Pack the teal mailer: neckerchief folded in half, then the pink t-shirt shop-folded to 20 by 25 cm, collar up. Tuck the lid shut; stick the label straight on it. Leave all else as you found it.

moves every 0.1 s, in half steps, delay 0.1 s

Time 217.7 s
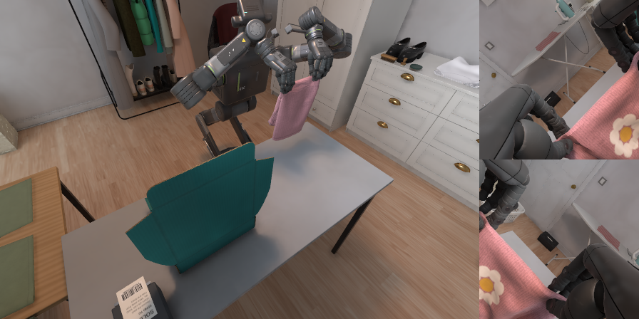C545 R544608447519598490576479439002t515532624i522549625m502549627r487547622l472549609e454603434 L574608467503598479473521594002t516469624i521452625m508451626r488453621l472451609e623604541

hold
B500496500
B500489500
L496498501 B501480500
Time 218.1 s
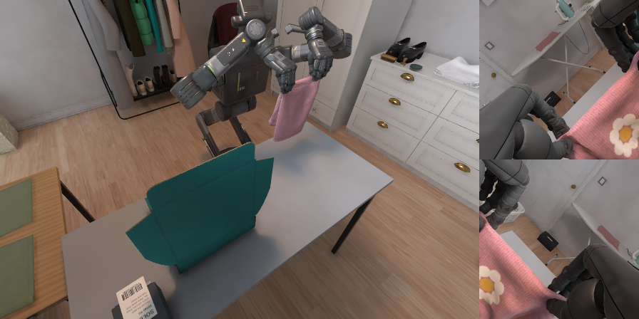C545 R543608447518598489576479439002t515532624i522549625m502549627r487547622l472549609e452603433 L574608467502598479473521594002t516469624i521452625m508451626r488453621l472451609e621604540

B501472500
B501464500
B501457500
R498496502500500500500 B502451500
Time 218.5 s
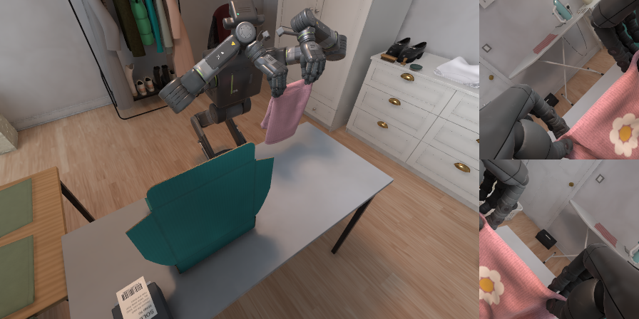C545 R531609438519598490576479439002t515532624i522549625m502549627r487547622l472549609e441603425 L561608458502598479473521594002t516469624i521452625m508451626r488453621l472451609e610604532

B502446500
B502441500
R494500499 B502437500
B502433500
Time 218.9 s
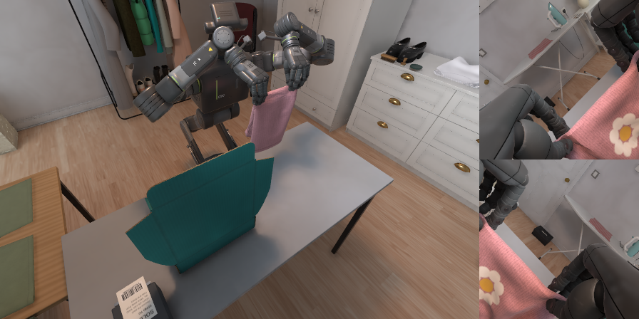C545 R512608424518598490576479439002t515532624i522549625m502549627r487547622l472549609e421602411 L542608445502598479473521594002t516469624i521452625m508451626r488453621l472451609e590604518

B502431500
B502428500
B503427500
B503428500
